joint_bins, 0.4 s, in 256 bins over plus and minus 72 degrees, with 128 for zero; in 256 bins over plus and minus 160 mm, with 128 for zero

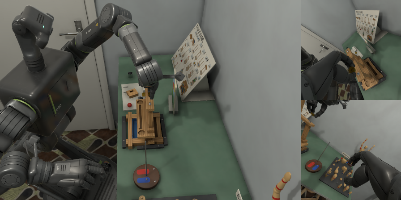R joints 147 104 -114 136 -90 57 -167, 372 -314 311, 38 18 -91, 82 38 42, 46, tips 15 16 124, 24 77 125, 6 77 125, -10 40 66, -21 39 59. L joints 137 -2 -127 71 131 -115 154, 446 78 334, -4 1 -100, 28 -96 -3, 16, tips 16 -31 124, 24 -61 126, 7 -64 124, -10 -43 56, -22 -42 51. Torso joints 274. Base. Camera 647 -621 1021, -20 68 -71, 96 28 0

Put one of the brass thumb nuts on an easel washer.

128 128 128 128 128 128 128 121 128 128 128 128 128 128 128 128 128 128 128 128 128 128 128 122 130 133 130 125 127 139 4 128 128 128 128 128 128 128 128 128 128 128 128 128 128 128 128 128 128 128
